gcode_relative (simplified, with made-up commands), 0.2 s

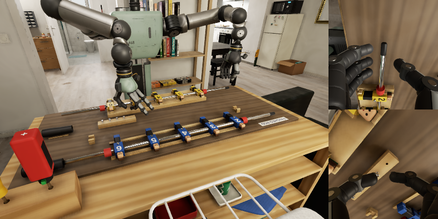R 566 -170 71, 2 0 -100, 67 74 1, 17, tips 0 -18 129, 23 103 129, 0 17 131, -23 101 131. L 461 434 110, 0 -8 -100, 100 -2 0, 34, tips 0 27 145, 23 -25 146, 0 -25 147, -23 -25 146. Base. Camera 1250 -247 424, -83 29 -47, 34 94 -2

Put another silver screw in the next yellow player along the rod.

T1 G91 G1 X5.7 Y-18.7 Z-6.3 A0.3 B0.3 C-5.6 S17.4
T2 G91 G1 X0.0 Y0.0 Z0.0 A0.0 B0.0 C0.0 S33.9
